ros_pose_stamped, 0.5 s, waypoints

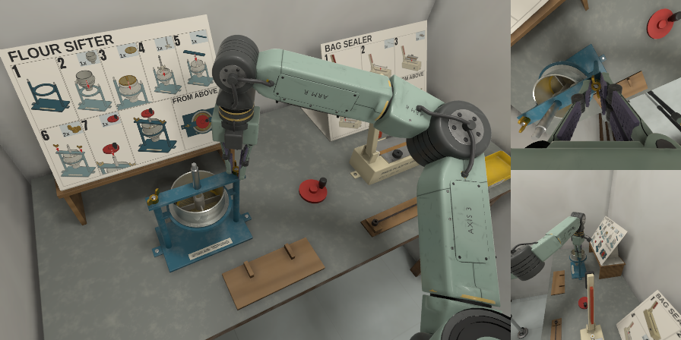R 732 19 214, 1 0 -100, -66 -75 0, 14. Base. Camera 343 288 756, 50 -42 -76, -60 -80 4
pose: {position: {x: 0.7321, y: 0.0190, z: 0.2142}, orientation: {x: -0.936, y: 0.352, z: -0.003, w: 0.000}}
gripper: {position: 0.0143}
base: {forward: 0.0000, left: 0.0000, turn_left: 0.000}

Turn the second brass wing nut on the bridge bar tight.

pose: {position: {x: 0.7309, y: 0.0194, z: 0.2144}, orientation: {x: -0.944, y: 0.331, z: 0.001, w: 0.001}}
gripper: {position: 0.0445}
base: {forward: -0.0001, left: 0.0000, turn_left: 0.000}
